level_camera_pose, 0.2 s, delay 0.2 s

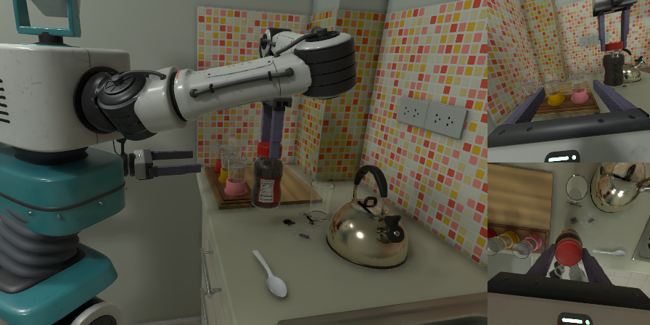R 78 225 795, 0 100 0, 23 0 -97, 64. L -140 308 919, 95 0 32, 32 1 -95, 120. Base. Camera 437, 2 32 95, 100 -5 0
R519556449500600500523500403064 L465577480595500532532501405120 B500500500

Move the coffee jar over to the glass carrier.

R505539457500600500517500401054
